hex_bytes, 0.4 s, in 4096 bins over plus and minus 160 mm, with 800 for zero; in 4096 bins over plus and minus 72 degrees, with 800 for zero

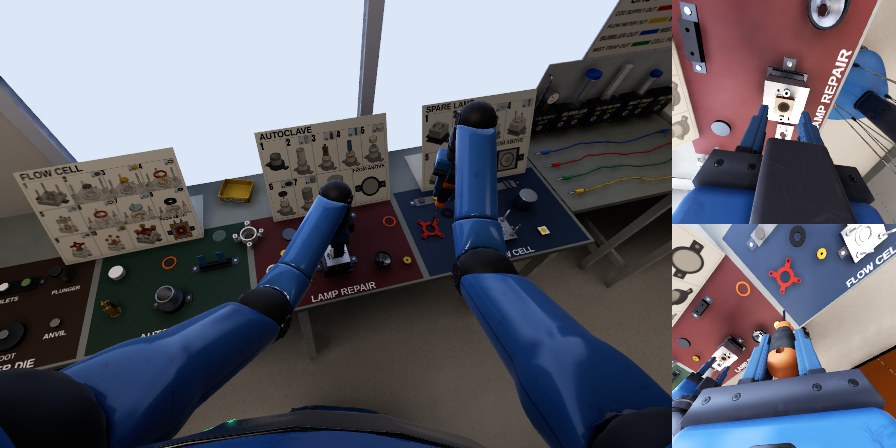R 281 639 544, 0 100 0, 96 0 -29, 32. L 1 799 479, 0 100 0, 23 0 -97, 44. Base. Camera 910, 0 82 57, 100 0 0

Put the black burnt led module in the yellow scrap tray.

800800800800800800FF58057FB922800800800895800800800
